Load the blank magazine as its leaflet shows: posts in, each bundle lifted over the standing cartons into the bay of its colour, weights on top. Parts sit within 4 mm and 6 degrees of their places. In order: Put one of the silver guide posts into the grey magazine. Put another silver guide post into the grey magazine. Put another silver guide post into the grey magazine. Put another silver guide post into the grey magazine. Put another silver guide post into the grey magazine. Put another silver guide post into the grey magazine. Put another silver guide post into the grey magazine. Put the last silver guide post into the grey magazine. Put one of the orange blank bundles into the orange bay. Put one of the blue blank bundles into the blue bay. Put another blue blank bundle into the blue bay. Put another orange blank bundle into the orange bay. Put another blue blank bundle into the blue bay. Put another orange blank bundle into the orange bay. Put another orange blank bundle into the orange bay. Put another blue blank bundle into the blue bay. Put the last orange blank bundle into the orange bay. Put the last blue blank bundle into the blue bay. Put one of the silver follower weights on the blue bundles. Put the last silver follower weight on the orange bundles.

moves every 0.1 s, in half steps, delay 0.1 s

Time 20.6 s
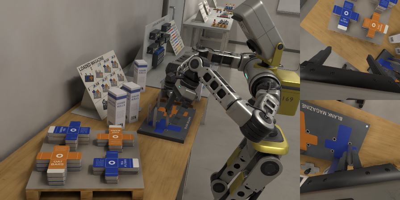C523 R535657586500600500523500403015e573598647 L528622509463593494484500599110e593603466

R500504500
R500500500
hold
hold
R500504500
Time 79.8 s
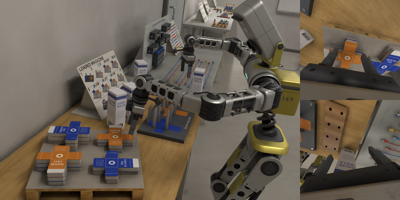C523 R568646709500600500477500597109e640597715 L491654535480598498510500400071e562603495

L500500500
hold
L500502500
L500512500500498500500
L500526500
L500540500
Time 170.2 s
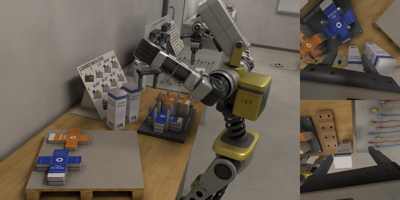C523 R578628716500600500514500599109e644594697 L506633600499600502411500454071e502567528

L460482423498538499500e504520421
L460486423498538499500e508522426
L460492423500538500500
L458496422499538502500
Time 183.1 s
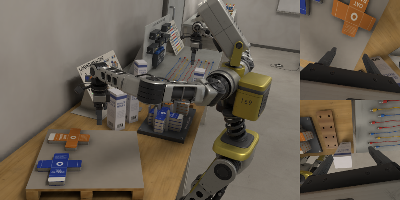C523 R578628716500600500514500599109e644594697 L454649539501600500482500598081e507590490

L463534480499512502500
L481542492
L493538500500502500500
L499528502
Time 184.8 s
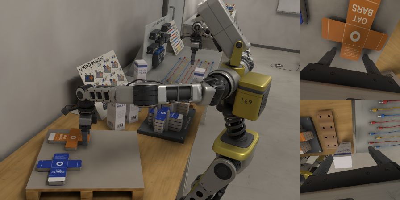C523 R578628716500600500514500599109e644593697 L445671534500600501491499600081e503596495

L500500500499500502460
hold
hold
hold
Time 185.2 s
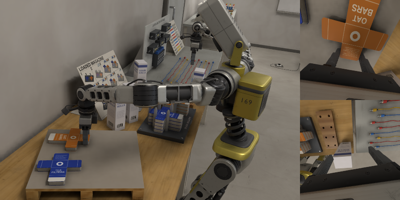C523 R578628716500600500514500599109e644593697 L445671534499600500491500600055e503596495

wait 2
L500484500
L501464503
L508444513500492500500
L517432521500484500500
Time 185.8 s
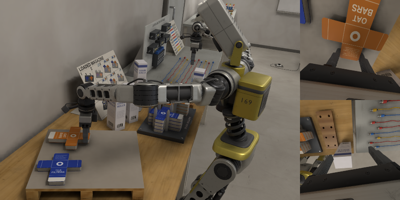C523 R578628716500600500514500599109e644593697 L445667534500600500491500600055e503595495

L526436534500476500500
L534444544500468500500
L538448551500464500500
L538446551500462500500
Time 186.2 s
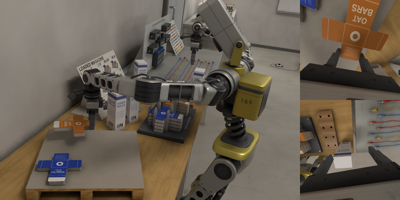C523 R578628716500600500514500599109e644593697 L451654541500600500474500596055e504591494

L540446552500462500500
L540448552500462500500e499468516
L540448552500462500500e498470518
L540446552500462500500e497470522
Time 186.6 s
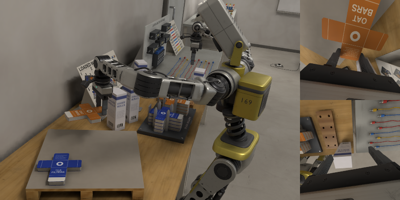C523 R578628716500600500514500599109e644594697 L459643553500600500447500585055e504586496

L538448551500462500500
L540448552500462500500
L540452552500462500500
L540458552499462502500
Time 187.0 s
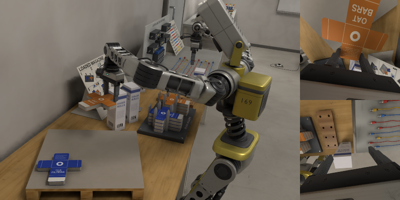C523 R578628716500600500514500599109e644594697 L468631564500600500425500566055e504579501

L540466555499462502500
L540472555500462500500
L541480554500460500500
L541486554500460500500e501472539
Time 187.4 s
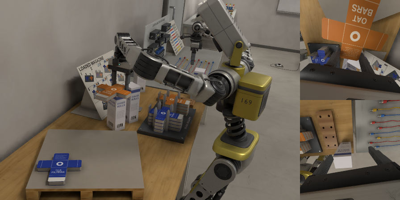C523 R578628716500600500514500599109e644594697 L477623576500600499409500542055e503574509

L542492556500462500500e501472542
L542496556500462500500e502476544
L542500556500462500500
L543500555499462502500
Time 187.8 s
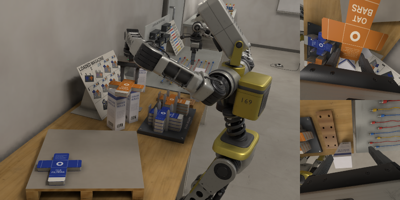C523 R578628716500600500514500599109e644593697 L486622588500600500401500513055e503568518

L542500556499462502500
L542500556500462500500
L542504556500462500500
L543508555500462500500
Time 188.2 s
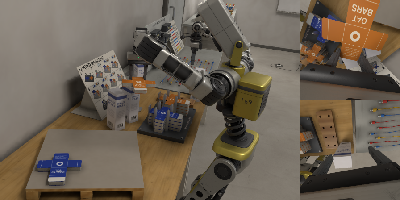C523 R578628716500600500514500599109e644593697 L496622600500600499401500484055e504564529

L543510555500462500500e515482553
L543512555500462500500
L542516556500462500500
L542520556500462500500
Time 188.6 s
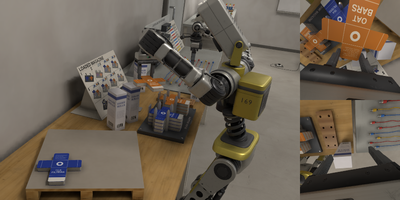C523 R578628716500600500514500599109e644593697 L505624612500600499410500456055e507561541

L541520554500462500500
L541522554500462500500
L543522555500462500500
L543522555500462500500
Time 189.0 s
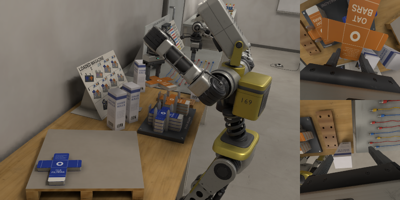C523 R578628716500600500514500599109e644593697 L514629625500600499427500432055e511561554

L543522555500462500500
L541522554500462500500e534504558
L540520552500464500500e536506555
L536520547501468498500e530510549
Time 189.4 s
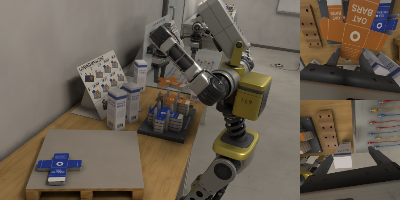C523 R578628716500600500514500599109e644593697 L524634637500600499450499413055e518562567

L530528539501474498500
L522536529500480500500
L513540516500488500500
L506540509
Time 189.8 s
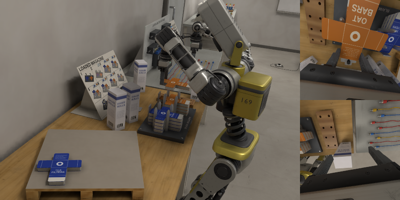C523 R578628716500600500514500599109e644593697 L530640645500600499469499405055e523565577

L502534501
L500524500
L501512498
hold
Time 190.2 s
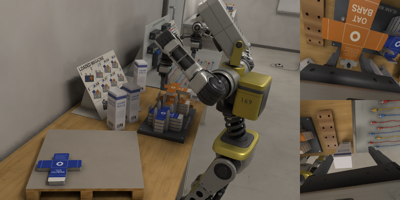C523 R578628716500600500514500599109e644593697 L531648646500600500471500404055e523568579

hold
hold
hold
L499512502500498500500
L499528502501498503500
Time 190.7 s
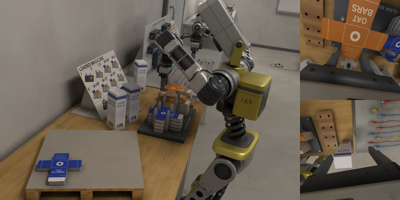C523 R578628716500600500514500599109e644593697 L531648646500600500471500404055e523568579

L500542500e493524507
L501546498e484534506
L500540500e487530506
L500530500
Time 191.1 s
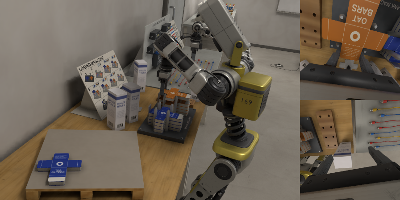C523 R578628716500600500514500599109e644593697 L531657646499600500472500404055e522573581

L500516500
hold
hold
L500500500
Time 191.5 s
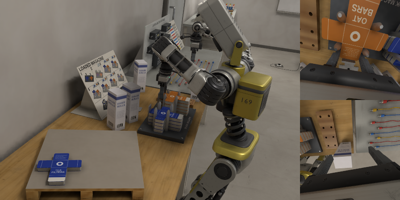C523 R578628716500600500514500599109e644593697 L531661646500600500472500404055e521576582

L500502500500500500511
hold
L500500500
L500498500501500503500
hold
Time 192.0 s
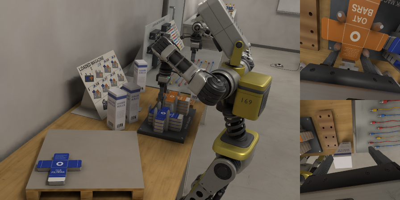C523 R578628716500600500514500599109e644593697 L531661646500600500472500404066e521576582

hold
hold
L500484500
L499466497
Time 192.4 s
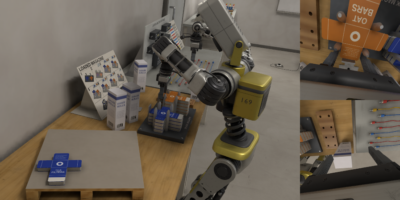C523 R578628716500600500514500599109e644593697 L531661646499600500472500404066e521576582

L493454488500504500500
L486452474500506500515
L472466451500510500500
L459484428498514499500
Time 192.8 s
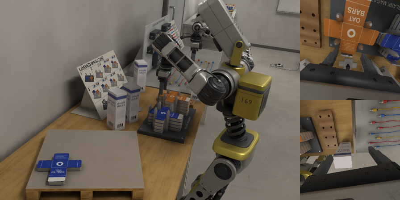C523 R578628716500600500514500599109e644593697 L530652644499600500469500405081e520570577

L450494412498518499500
L447498406500520500500
L447500403500520500500
L447500403498520499500
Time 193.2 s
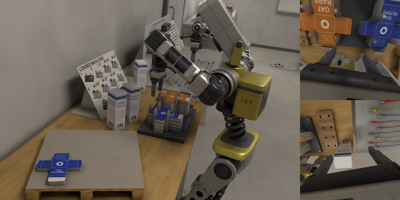C523 R578628716500600500514500599109e644593697 L519650626499600501457500410081e510565560

L444500403498520499500
L444500403498520499500e481500401
L447498403498520499500e482516397
L447498403500520500500e483530391
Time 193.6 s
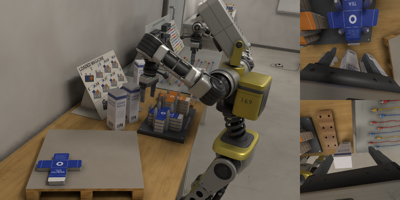C523 R578628716500600500514500599109e644593697 L507650604500600501444500417081e504565538

L445500402500520500500e489542390
L444500403497520501500e497546395
L443500405497520501500e504552402
L442500407497520501500e512550409
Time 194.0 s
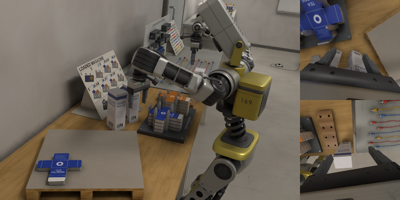C523 R578628716500600500514500599109e644594697 L495649583500600501432500427081e501574514

L439500407500520500500
L435500409500520500500
L431498412499520502500e522540440
L430500413497520501500
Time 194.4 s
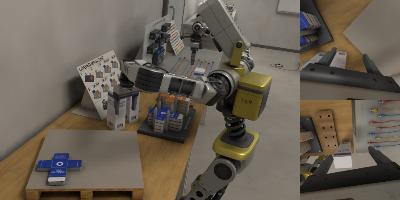C523 R578628716500600500514500599109e644593697 L482649563500600501421500438081e505583495

L430500413498520499500
L429500415500520500500
L428500417499520502500
L428500417499522502500
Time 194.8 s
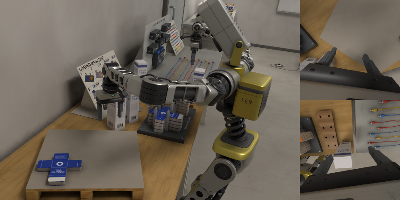C523 R578628716500600500514500599109e644593697 L466649544500600501413501451081e510590486

L426500416500522500500
L426500416500520500500e496496507
L428500417497520501500
L427498418499520502500
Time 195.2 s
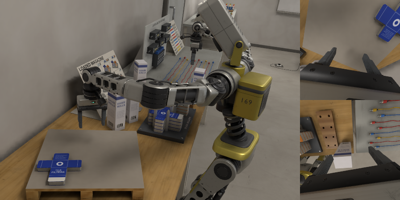C523 R578628716500600500514500599109e644594697 L450649525501600501406501465081e510591485

L428500420499520502500
L433502423499520502500
L444510437499518502500
L454520453499514502500
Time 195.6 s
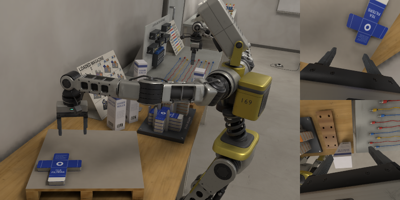C523 R578628716500600500514500599109e644594697 L435649507501600500402501479081e505592492

L469532470499508502500
L483540486
L493538496
L497528501
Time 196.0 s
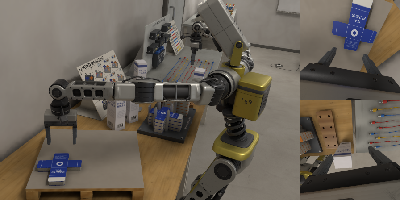C523 R578628716500600500514500599109e644594697 L428656499500600500401500486081e500596501

L499514502
hold
hold
L500514500
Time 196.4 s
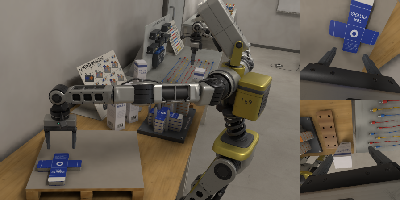C523 R578628716500600500514500599109e644594697 L428660499500600500401500486081e500598501

L498528499
L498540499
L499544502
L500538500
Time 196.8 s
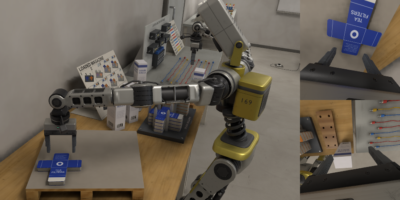C523 R578628716500600500514500599109e644594697 L428665499500600500401500486081e499601502

L500526500
L500512500
hold
L500500500
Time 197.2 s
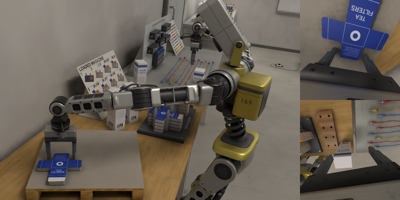C523 R578628716500600500514500599109e644594697 L428671499500600500401500486081e499604503

L498500499500500500460
hold
hold
hold
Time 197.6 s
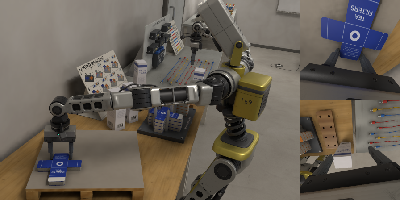C523 R578628716500600500514500599109e644594697 L428671499500600500401500486055e499604504

hold
hold
L502486501
L503466502
L511442509500496500500
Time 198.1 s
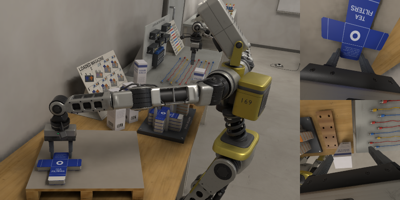C523 R578628716500600500514500599109e644594697 L428669500500600500401500486055e499603503

L521428523500492500500
L536424540500486500500e530448450
L548426555500482500500
L553430561498480499500
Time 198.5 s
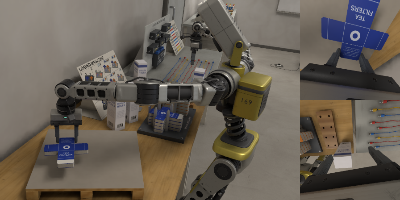C523 R578628716500600500514500599109e644593697 L433654506499600500402499478055e503594494

L556432561498480499500
L555430562501480498500
L555430562501480498500
L555434565499480497500
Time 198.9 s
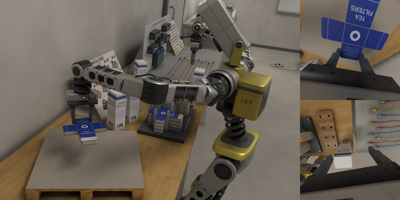C523 R578628716500600500514500599109e644593697 L445639519499600500407499463055e509589487

L557438566499478497500
L559446570500478500500
L563454575500476500500
L567464577501476498500e497474515
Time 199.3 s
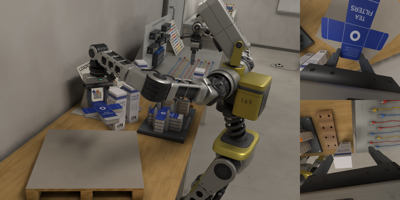C523 R578628716500600500514500599109e644593697 L458626534499600500414499448055e511585486

L569476581499476497500e497468519
L570486582499476497500
L570496582501476498500
L570504582501476498500
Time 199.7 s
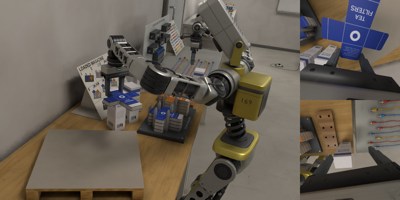C523 R578628716500600500514500599109e644594697 L473622551500600500426499433055e510580490

L570510582499476497500
L569516584499476497500
L570520582501476498500e485470552
L569524581501476498500e488468559
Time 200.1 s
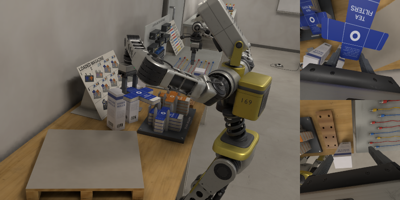C523 R578628716500600500514500599109e644594697 L489624569500600499439499420055e507575498

L569528581501476498500
L567534580501476498500
L567534580501476498500
L567534577499478497500
